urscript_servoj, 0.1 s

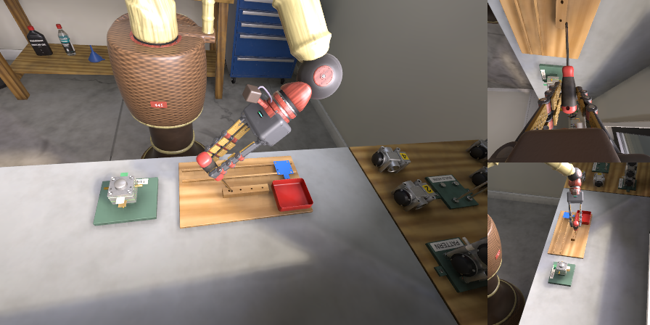R joints -35 35 25 74 -46 72 -45, 635 196 197, 20 -69 -69, 96 28 0, 32. Torso joints 263. Camera 952 172 601, -61 17 -77, 12 98 13
servoj([-0.6154, 0.6090, 0.4401, 1.2971, -0.8017, 1.2480, -0.7861])
rq_move(192)
set_torso([0.263])

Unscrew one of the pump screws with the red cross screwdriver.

servoj([-0.7347, 0.7115, 0.4524, 1.2529, -0.9725, 1.4770, -0.6525])
rq_move(217)
